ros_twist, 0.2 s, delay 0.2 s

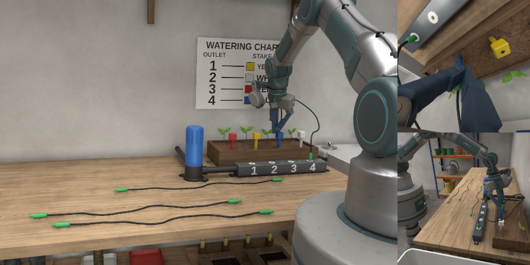R 778 -164 136, 26 -19 -95, 77 63 9, 0. Base. Camera -401 451 405, 94 -25 -22, -25 -97 3

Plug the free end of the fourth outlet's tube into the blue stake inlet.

twist: {linear: {x: 0.000, y: 0.000, z: 0.000}, angular: {x: 0.00, y: 0.00, z: 0.00}}
gripper: {position: 0.000}
cmd_vel: {linear: {x: 0.000, y: 0.000}, angular: {z: 0.00}}
